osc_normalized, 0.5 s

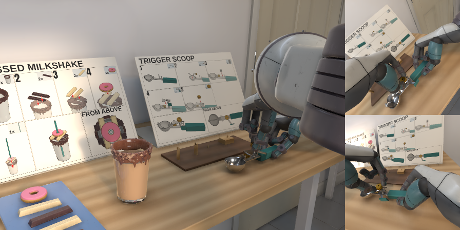R 679 133 18, 9 69 -71, 99 -13 0, 9, tips 24 37 153, 25 78 155, 9 55 78. L 685 214 65, 4 -2 -100, -90 44 -5, 4, tips 15 -41 153, 30 -75 155, 9 -56 87. Camera 223 967 396, 70 -66 -29, -68 -73 2

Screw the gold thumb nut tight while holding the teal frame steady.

[0.000, 0.000, 0.000, 0.000, 0.000, 0.000, 1.00, 0.000, 0.000, 0.000, 0.000, 0.000, 0.000, 0.000, 0.000, 0.000, 0.000, 0.000, 0.000, 0.000, 0.000, 0.000, 1.00, -0.061, 0.037, 0.014, 0.052, -0.034, 0.015, 0.000, 0.000, 0.000]
